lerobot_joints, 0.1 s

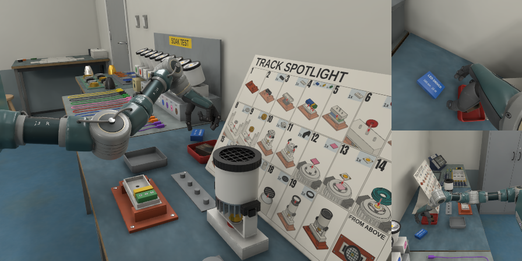R joints 77 5 -58 66 32 -92 55, 702 41 63, -1 0 -100, 98 -18 -1, 63, tips 15 8 124, 24 85 126, 6 86 125, -10 40 66, -22 39 60. Torso joints 520. Base. Camera 394 -949 422, 26 90 -34, 96 -29 -3
{"j1.pos": 76.8, "j2.pos": 5.2, "j3.pos": -57.8, "j4.pos": 65.6, "j5.pos": 31.8, "j6.pos": -91.7, "j7.pos": 55.4, "grip.pos": 66, "thumb_x.pos": 14.5, "thumb_y.pos": 7.6, "thumb_z.pos": 124.5, "index_x.pos": 23.6, "index_y.pos": 85.1, "index_z.pos": 125.5, "middle_x.pos": 6.2, "middle_y.pos": 86.0, "middle_z.pos": 125.3, "ring_x.pos": -10.1, "ring_y.pos": 39.9, "ring_z.pos": 66.1, "little_x.pos": -21.7, "little_y.pos": 39.0, "little_z.pos": 59.7, "t1.pos": 520.0, "forward.pos": 0.0, "left.pos": 0.0, "turn_left.pos": 0.0}

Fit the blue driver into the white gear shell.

{"j1.pos": 80.3, "j2.pos": -3.4, "j3.pos": -62.0, "j4.pos": 54.5, "j5.pos": 29.3, "j6.pos": -93.5, "j7.pos": 66.6, "grip.pos": 65, "thumb_x.pos": 14.6, "thumb_y.pos": 7.1, "thumb_z.pos": 124.5, "index_x.pos": 23.6, "index_y.pos": 85.3, "index_z.pos": 125.6, "middle_x.pos": 6.2, "middle_y.pos": 85.8, "middle_z.pos": 125.3, "ring_x.pos": -10.1, "ring_y.pos": 39.9, "ring_z.pos": 66.1, "little_x.pos": -21.5, "little_y.pos": 39.0, "little_z.pos": 59.8, "t1.pos": 519.3, "forward.pos": 0.0, "left.pos": 0.0, "turn_left.pos": 0.0}
